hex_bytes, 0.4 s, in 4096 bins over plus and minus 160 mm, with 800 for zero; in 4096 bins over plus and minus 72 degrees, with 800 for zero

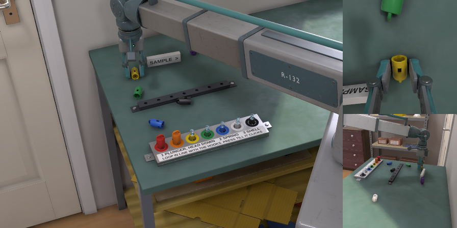R -161 1039 1348, 0 100 0, -99 0 -12, 29. Base. Camera 1059, -3 67 74, 100 5 0

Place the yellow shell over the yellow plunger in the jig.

80080080080B7F780EFFF800800800
